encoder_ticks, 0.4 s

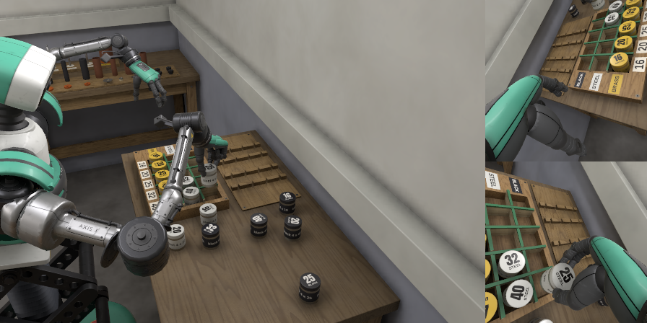R joints 83 38 -60 106 72 -77 17, 523 -35 993, -1 0 -100, 70 71 -1, 39, tips 15 19 124, 24 72 125, 7 73 125, -10 41 58, -22 41 53. L joints 51 103 -30 108 124 -68 -36, 426 392 1040, -2 0 -100, -71 70 1, 93, tips 15 7 124, 24 -101 126, 7 -101 125, -10 -40 66, -21 -39 60. Torso joints 210. Base. Camera 280 -1004 1642, 29 80 -54, 94 -34 -1
2996,2479,1360,3255,2862,1173,2246,39,15,19,124,24,72,125,7,73,125,-10,41,58,-22,41,53,2629,3223,1705,3274,3463,1269,1641,93,15,7,124,24,-101,126,7,-101,125,-10,-40,66,-21,-39,60,210,0,0,2048

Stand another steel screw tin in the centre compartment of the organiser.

3014,2349,1314,3279,2779,1139,2392,25,17,40,119,23,62,123,6,63,122,-10,42,56,-22,42,51,2630,3223,1704,3274,3464,1269,1641,93,15,7,124,24,-101,126,6,-101,125,-10,-40,66,-21,-39,60,211,0,0,2048
